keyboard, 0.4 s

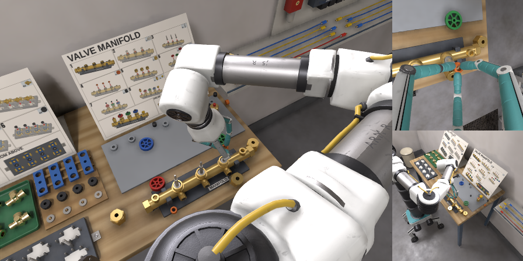R 54 631 400, 31 93 22, 95 -27 -18, 11, tips 0 -11 199, 10 6 199, -11 6 199. Base. Camera 769, -3 81 59, 100 3 0

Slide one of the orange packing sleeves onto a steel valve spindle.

> f21 x11
